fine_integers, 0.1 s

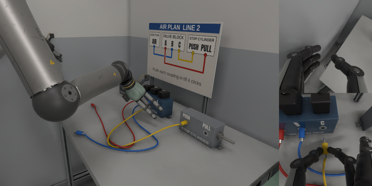R 558 -381 65, 52 -27 -81, -40 -91 4, 7, tips 0 -14 144, 23 87 142, 0 11 146, -23 88 141. L 578 275 213, 63 11 -77, 16 -99 -1, 24, tips 0 22 145, 23 -20 147, 0 -20 147, -23 -20 147. Base. Camera -153 -786 431, 80 50 -34, 53 -85 2
55828,-38129,6499,27839,-5667,8790,745,0,-1415,14399,2303,8655,14151,0,1100,14613,-2303,8753,14102,57832,27504,21301,-28875,-2290,-10477,2444,0,2220,14515,2303,-1994,14662,0,-1994,14662,-2303,-1994,14662,0,0,0

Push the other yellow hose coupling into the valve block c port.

56164,-38194,6219,27779,-5582,8802,0,0,1658,12567,2303,8649,14156,0,-3406,11164,-2303,8903,14032,57809,27500,21299,-28872,-2285,-10482,2493,0,2263,14527,2303,-2028,14672,0,-2028,14672,-2303,-2028,14672,-7,6,2
